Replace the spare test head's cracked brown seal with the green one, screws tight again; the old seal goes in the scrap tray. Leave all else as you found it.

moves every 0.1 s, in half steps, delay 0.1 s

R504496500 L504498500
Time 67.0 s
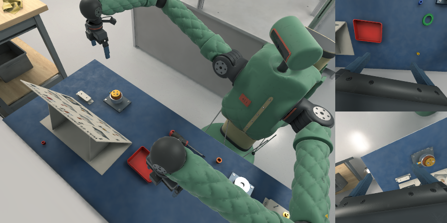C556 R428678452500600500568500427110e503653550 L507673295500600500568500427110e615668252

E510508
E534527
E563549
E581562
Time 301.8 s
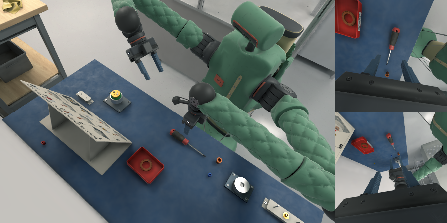C556 R497649389549571449572500569058e450636538 L536688354500600500559500581058e634642275

hold
hold
hold
hold
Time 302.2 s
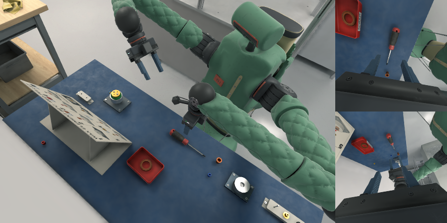C556 R497649389549571449572500569058e450636538 L536688354500600500559500581058e634642275

hold
hold
hold
hold
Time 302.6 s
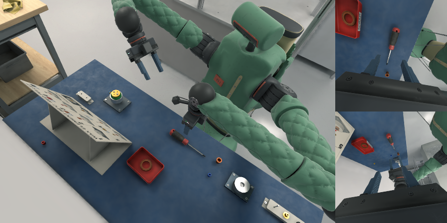C556 R497649389549571449572500569058e450636538 L536688354500600500559500581058e634642275

done
